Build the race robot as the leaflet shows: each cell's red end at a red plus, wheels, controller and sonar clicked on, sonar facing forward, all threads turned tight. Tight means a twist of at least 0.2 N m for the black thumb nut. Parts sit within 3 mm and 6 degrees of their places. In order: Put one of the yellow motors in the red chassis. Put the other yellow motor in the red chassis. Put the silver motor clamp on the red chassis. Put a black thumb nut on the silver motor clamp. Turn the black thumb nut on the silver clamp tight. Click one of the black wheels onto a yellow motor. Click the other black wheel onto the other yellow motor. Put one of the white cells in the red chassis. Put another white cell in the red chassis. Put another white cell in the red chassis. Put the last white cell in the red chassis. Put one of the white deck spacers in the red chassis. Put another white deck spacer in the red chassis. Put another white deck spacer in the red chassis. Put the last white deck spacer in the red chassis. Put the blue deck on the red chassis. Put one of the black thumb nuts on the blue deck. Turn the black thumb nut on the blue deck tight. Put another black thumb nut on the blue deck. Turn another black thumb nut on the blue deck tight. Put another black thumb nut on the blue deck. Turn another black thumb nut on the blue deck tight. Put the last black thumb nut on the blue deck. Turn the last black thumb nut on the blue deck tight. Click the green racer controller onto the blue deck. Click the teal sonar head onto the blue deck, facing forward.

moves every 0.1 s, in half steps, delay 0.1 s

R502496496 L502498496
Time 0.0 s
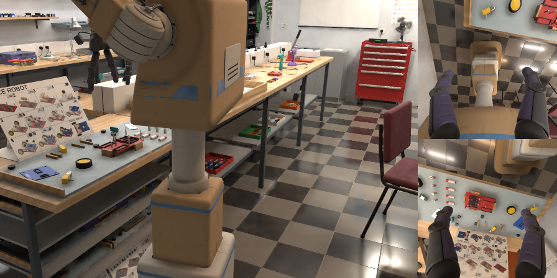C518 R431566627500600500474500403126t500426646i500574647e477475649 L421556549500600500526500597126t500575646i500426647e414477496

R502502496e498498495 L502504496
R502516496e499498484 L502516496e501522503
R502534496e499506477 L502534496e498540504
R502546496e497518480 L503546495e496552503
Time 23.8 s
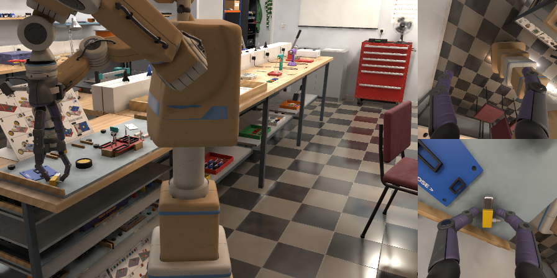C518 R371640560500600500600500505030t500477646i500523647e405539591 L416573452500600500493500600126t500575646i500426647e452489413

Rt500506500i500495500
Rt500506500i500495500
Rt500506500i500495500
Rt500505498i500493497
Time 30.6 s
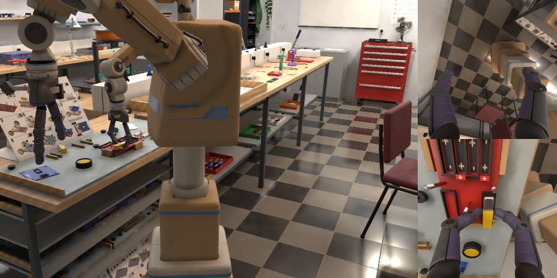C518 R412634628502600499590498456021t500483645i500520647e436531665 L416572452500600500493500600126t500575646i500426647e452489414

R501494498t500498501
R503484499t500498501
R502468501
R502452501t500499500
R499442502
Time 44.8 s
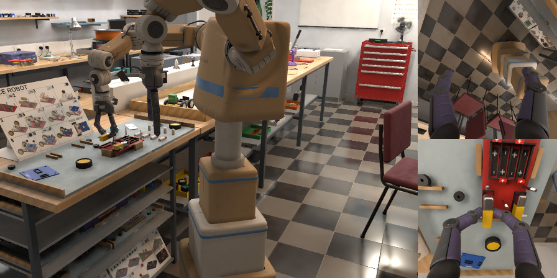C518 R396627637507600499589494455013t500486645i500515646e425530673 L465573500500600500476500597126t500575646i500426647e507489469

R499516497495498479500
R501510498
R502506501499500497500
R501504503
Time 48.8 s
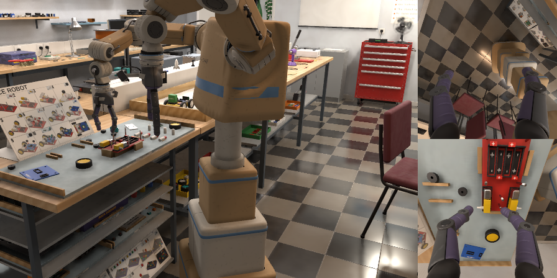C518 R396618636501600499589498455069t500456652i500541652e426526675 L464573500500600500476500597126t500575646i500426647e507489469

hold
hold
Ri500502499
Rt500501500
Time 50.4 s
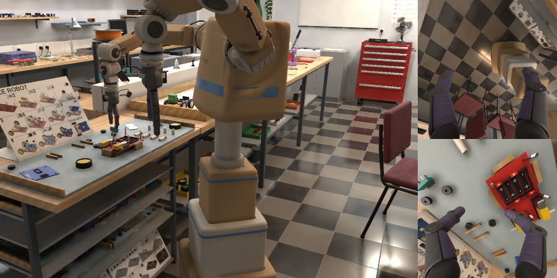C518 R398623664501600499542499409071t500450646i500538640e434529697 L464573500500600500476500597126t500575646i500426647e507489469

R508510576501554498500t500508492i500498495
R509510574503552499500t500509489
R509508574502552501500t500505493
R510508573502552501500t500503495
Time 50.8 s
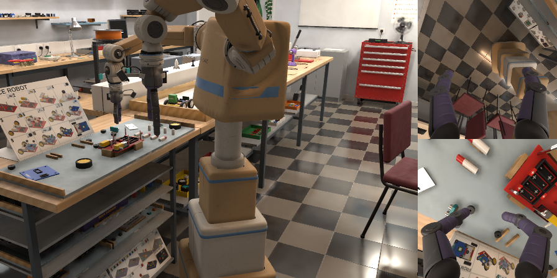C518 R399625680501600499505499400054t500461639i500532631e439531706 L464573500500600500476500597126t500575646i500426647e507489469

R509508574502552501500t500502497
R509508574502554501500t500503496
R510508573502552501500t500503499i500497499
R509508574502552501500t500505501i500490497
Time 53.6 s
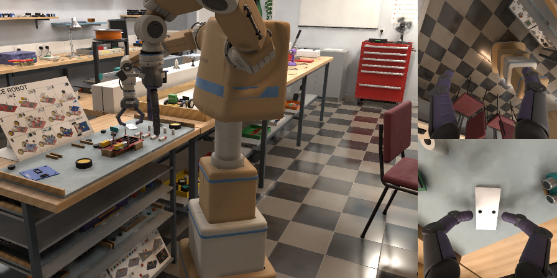C518 R404643724500600499412500452048t500468630i500532630e449543714 L464572501500600500476500597126t500575646i500426647e507489469

R503508499
hold
hold
Rt500500501
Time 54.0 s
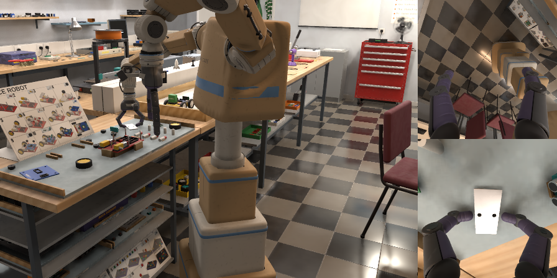C518 R404645724499600499413499452047t500468629i500532630e448543713 L464573500500600500476500597126t500575646i500426647e507489469

Rt500504501i500496501
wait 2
Rt500506500i500495500
Ri500495500
Rt500499500
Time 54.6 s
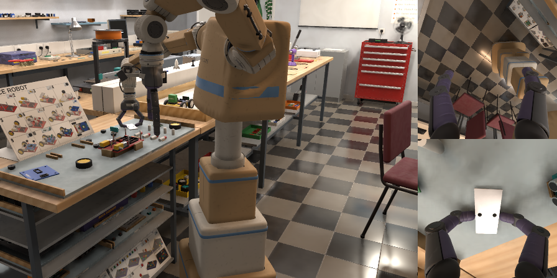C518 R404645724500600500412499452038t500473630i500527630e448543713 L464573500500600500476500597126t500575646i500426647e506489469

Rt500500499i500497499
Rt500502499i500495498
hold
R505488498t500504499
R504474497
R504458497i500496499
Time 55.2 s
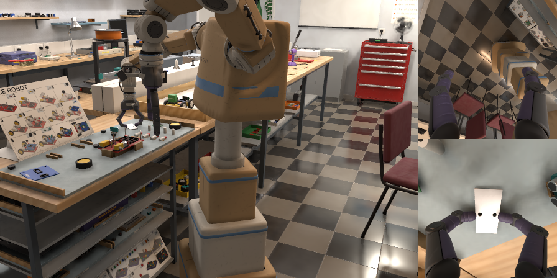C518 R404644724500600500412499452036t500473629i500526630e448543714 L464573500500600499476501597126t500575646i500426647e507489469

R503446495500498500500t500504499i500494499
R502434474500496500500i500493498
R502426449500492500500t500505499i500492498
R503424425500488500500t500506498i500491497
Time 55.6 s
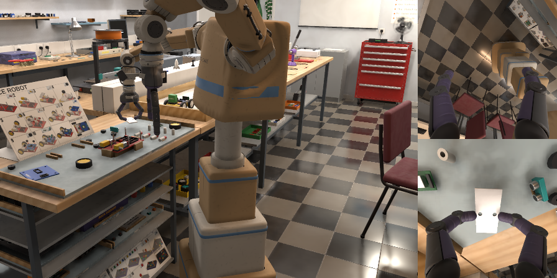C518 R404634721499600500413499450035t500473630i500525630e451538717 L464572501500600499476501597126t500575646i500426647e507489469

R504432410501486498500t500507498i500490497
R503454398501482498500t500508497i500489496
R502474388499478497500
R502488382498476499500e457494466
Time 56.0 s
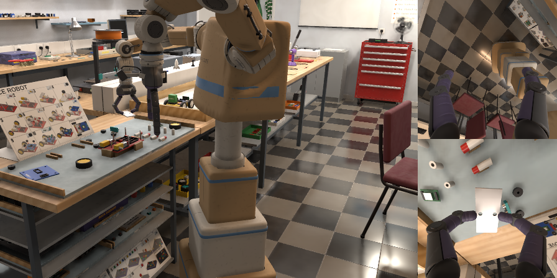C518 R404622702499600500420500440035t500474630i500526631e452533718 L464572500500600499476501597126t500575646i500426647e506489469

R503494380498476499500
R503496385498476499500
R504496383498476499500e444494442
R503496385500476500500e446490434
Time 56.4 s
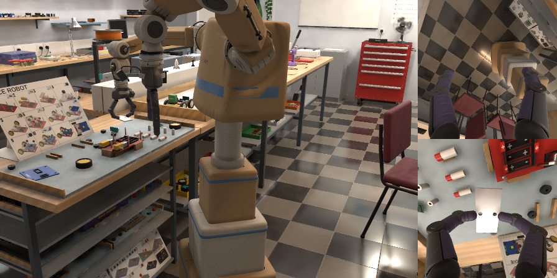C518 R404622678500600500431500428035t500474630i500526631e444532711 L464572500500600499476501597126t500575646i500426647e507490469

R502496386500478500500e446496427
R503498385498476499500e447494419
R503502385498476499500e453492413
R500506387499478502500e461500410
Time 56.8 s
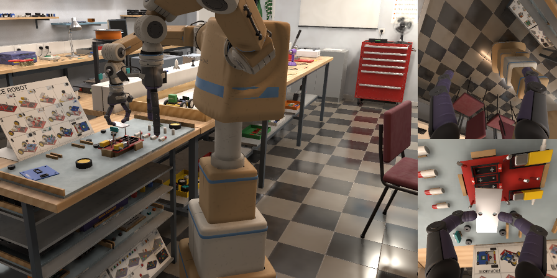C518 R404622655500600500444500417035t500474630i500526631e433531697 L464572500500600499476501597126t500575646i500426647e507489469

R502512395500482500500e466510408
R504512414498486499500e478512425
R504510439497490501500e484510444
R503506472499496502500
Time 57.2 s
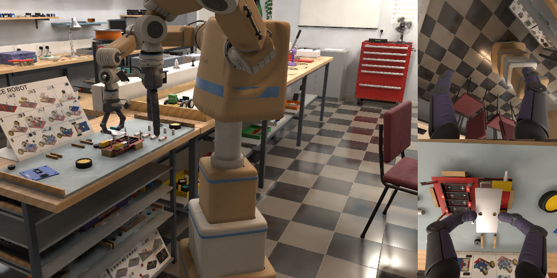C518 R404625635500600500454500411035t500474630i500526631e426531679 L464573500500600500476500597126t500575646i500426647e507489469

R502500492
hold
hold
hold
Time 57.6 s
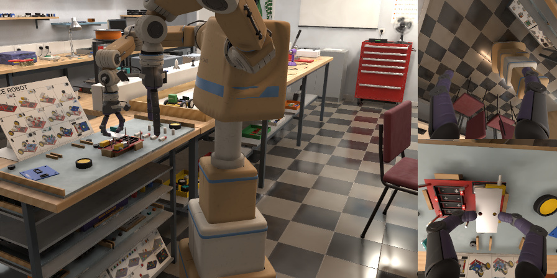C518 R404625633500600500455500411035t500474630i500526631e426532676 L464573500500600500476500597126t500575646i500426647e507489469

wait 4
R502504501497500501500
R500510500
R500512500
R500508500498500499500
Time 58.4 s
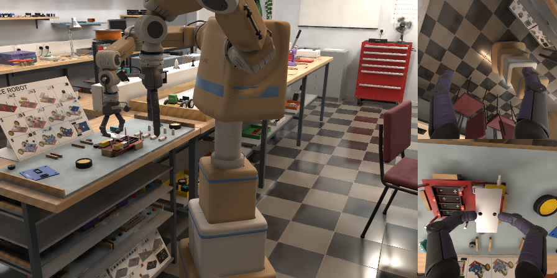C518 R404627633500600499455499411035t500474630i500526631e426533676 L464573500500600500476500597126t500575646i500426647e507489469

R503508499
R504508502
R504504502
hold
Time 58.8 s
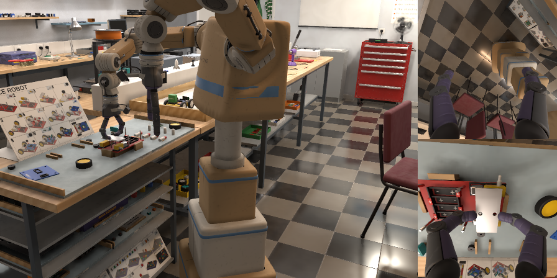C518 R404629632500600498455498411035t500474630i500526631e426534676 L464573500500600500476500597126t500575646i500426647e507489469

hold
R502502501
R502508501
R502512501
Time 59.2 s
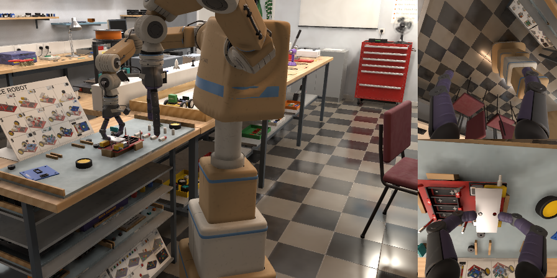C518 R404630632500600498455498411035t500474630i500526631e426535676 L464573500500600500476500597126t500575646i500426647e507489469

R502512501
R504508502
hold
hold
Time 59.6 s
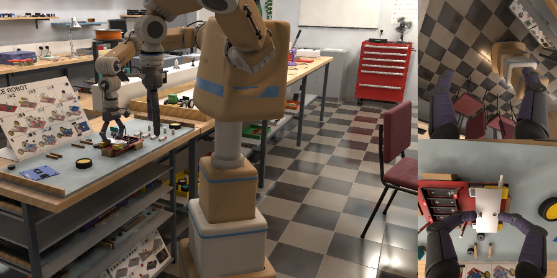C518 R404632632500600498455498411035t500474630i500526631e426536675 L464573500500600500476500597126t500575646i500426647e507489469

Rt500503499i500494498
Rt500499500i500499500
Rt500498500i500502500
Rt500495500i500505500
Rt500495500i500506500
hold
Ri500502500
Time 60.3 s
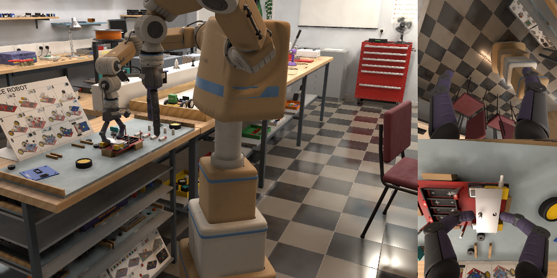C518 R404632633500600498455498411044t500469630i500530631e426536675 L464573500500600500476500597126t500575646i500426647e507489469

hold
R503488499
R503472499
R498454504
R493440510
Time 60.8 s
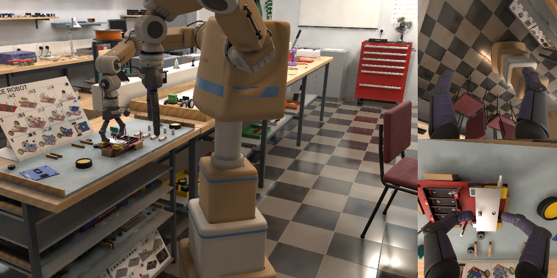C518 R404630632500600498455498411046t500468630i500531631e426535676 L464573500500600500476500597126t500575646i500426647e507489469

R484442514
R480456517e499468502
R481472515e497472496
R491486509
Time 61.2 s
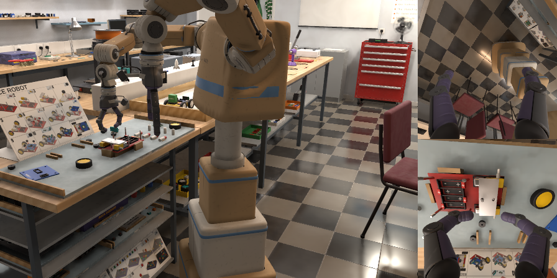C518 R401620635500600498455498411046t500468630i500531631e426529678 L464573500500600500476500597126t500575646i500426647e507489469

hold
hold
hold
Rt500499502i500502502
Rt500490509i500511509
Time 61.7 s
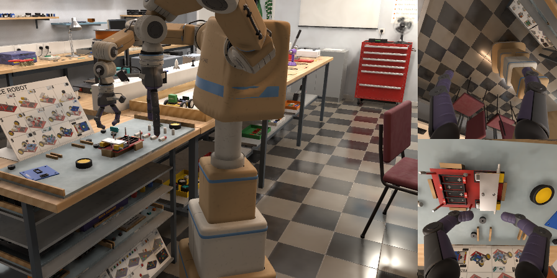C518 R399618636500600498455498411046t500468630i500531631e426527678 L464573500500600500476500597126t500575646i500426647e507489469

Rt500475516i500526516
Rt500466514i500532514
Rt500472507i500527507
Rt500482501i500519501
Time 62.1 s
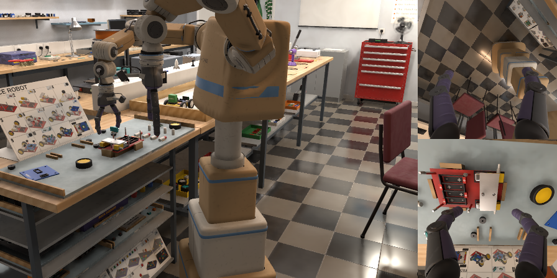C518 R399618635500600498455498411105t500439647i500560647e426527678 L464573500500600500476500597126t500575646i500426647e507489469

Rt500490499i500510499
Rt500495499
hold
R501498503500498500500t500512500i500488500
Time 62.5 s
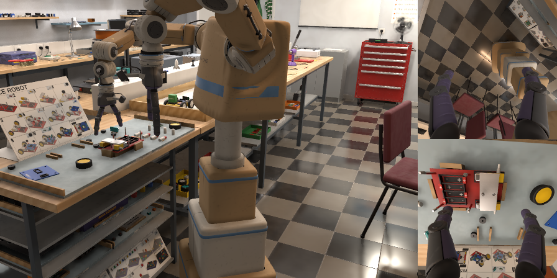C518 R399618635500600498455498411126t500426646i500574647e426527678 L464573500500600500476500597126t500575646i500426647e507489469

R500498504500496500500
R497500505500496500500t500511500i500489500
R495500504500496500500t500507499i500490499
R495502504500494500500t500506500i500489500
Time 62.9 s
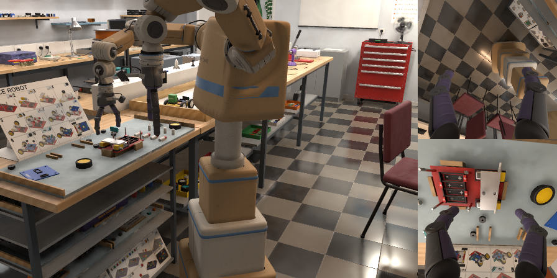C518 R399619636500600498457498410106t500438647i500561647e426527678 L464573500500600500476500597126t500575646i500426647e507489469

R495502506501492503500t500505500i500489500
R494502508501492503500t500506500i500488500
R493502510500492500500t500507500i500489500
R493502510500490500500t500508500i500488500
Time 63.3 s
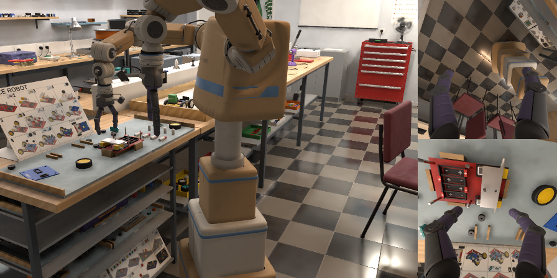C518 R397619637499600498462498407085t500446646i500547647e426527678 L464573500500600500476500597126t500575646i500426647e507489469

R491504509500490500500t500508500i500488500
R488504510500490500500t500508500i500488500
R488504510500488500500t500508500i500488500
R487504511502486501500t500508500i500489500
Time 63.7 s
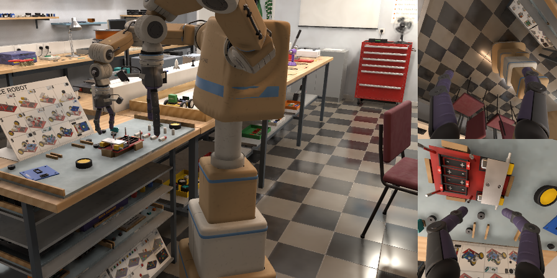C518 R394621639500600498469499405062t500456646i500534647e426527677 L464573500500600500476500597126t500575646i500426647e507489469

R486504513501486503500t500511500i500495500
R486506513499486502500t500512500i500496500
R486506513500486500500t500512500
R486506513502488501500t500502499i500494499
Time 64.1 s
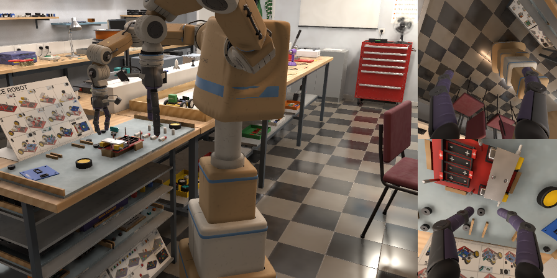C518 R391622641500600499479499402041t500469647i500526647e426528676 L464573500500600500476500597126t500575646i500426647e507489469

R486504513502486501500t500504500i500499500
R487504511500486500500
R487504511500488500500
R487504511499488502500
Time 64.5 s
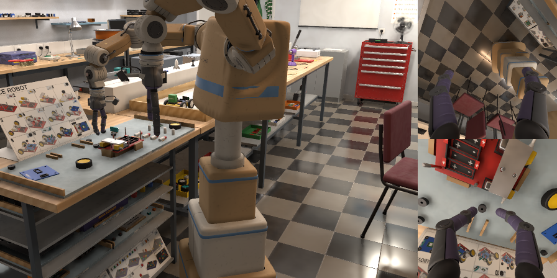C518 R388624644500600499488499401034t500474646i500524647e425528675 L464573500500600500476500597126t500575646i500426647e507489469

R488504510501488503500
R491504509502490501500
R491504509500490500500
R492502507500490500500
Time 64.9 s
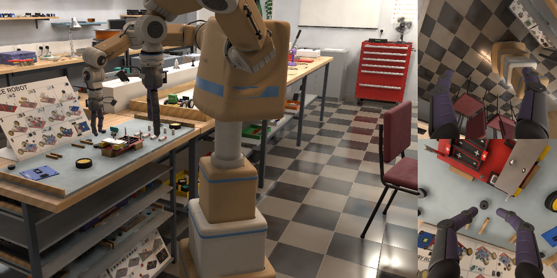C518 R385625646500600500496500400034t500474647i500524647e425529673 L464573500500600500476500597126t500575646i500426647e507489469

R494502508500492500500
R494502508502494501500
R496502507500494500500
R497500505500494500500
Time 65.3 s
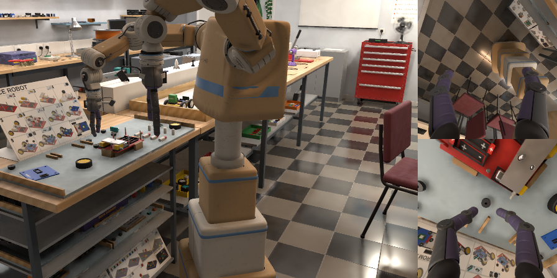C518 R383626647500600500502500400034t500474647i500524647e425530672 L464573500500600500476500597126t500575646i500426647e507489469

R497500505499494502500
R497500505
R499500506500496500500
hold
